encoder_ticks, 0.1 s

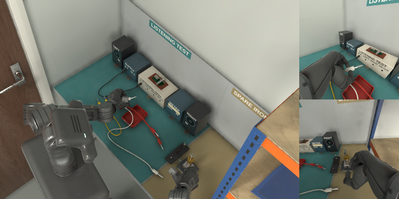R joints 20 43 -44 121 28 -52 77, 417 -77 933, 6 64 -77, 100 -9 0, 10, tips 18 29 107, 18 65 108, 6 43 74, -10 40 66, -22 39 60. L joints -7 43 -18 123 -19 -80 123, 415 369 907, 64 -5 -77, -24 -96 -13, 2, tips 20 -32 107, 19 -55 109, 7 -45 62, -10 -43 55, -22 -42 50. Torso joints 378. Base. Camera -63 -465 2311, 34 46 -82, 85 -53 5
2276,2534,1552,3426,2361,1461,2920,10,18,29,107,18,65,108,6,43,74,-10,40,66,-22,39,60,1964,2532,1846,3443,1837,1140,3448,2,20,-32,107,19,-55,109,7,-45,62,-10,-43,55,-22,-42,50,378,0,0,2048

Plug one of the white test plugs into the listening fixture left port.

2277,2535,1552,3427,2362,1460,2920,10,18,28,106,18,65,108,6,43,75,-10,41,66,-21,39,60,2114,2452,1798,3303,1836,1006,3397,0,20,-53,94,24,-32,91,7,-44,63,-10,-43,55,-21,-41,51,377,0,0,2048
